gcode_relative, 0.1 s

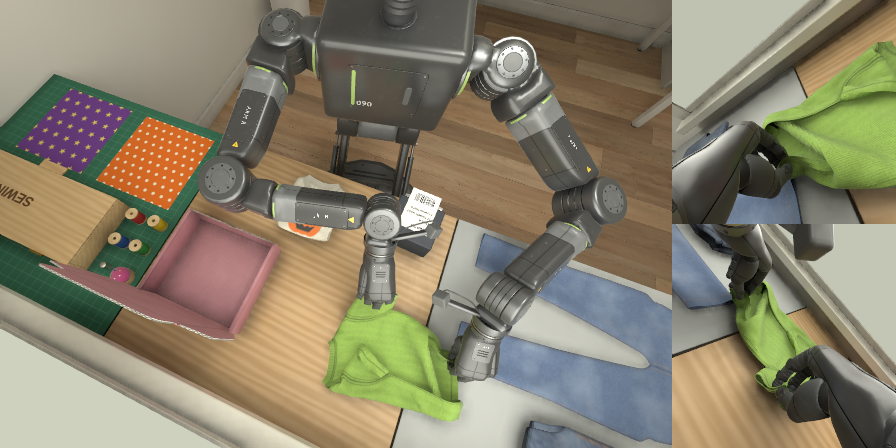R 482 69 62, 1 0 -100, 98 18 1, 0, tips 16 48 120, 25 56 125, 3 55 124, -13 52 122, -28 53 109. L 591 250 42, 0 0 -100, -100 2 0, 0, tips 16 -47 121, 18 -62 126, 4 -58 125, -12 -52 122, -28 -55 109. Base. Camera 613 -1 779, -36 -8 -93, -19 98 -1

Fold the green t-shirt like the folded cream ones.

T1 G91 G1 X-2.2 Y-2.2 Z3.2 A0.0 B-0.1 C0.4 S0.0
T2 G91 G1 X-3.2 Y0.6 Z1.1 A-0.1 B0.0 C-0.2 S0.0
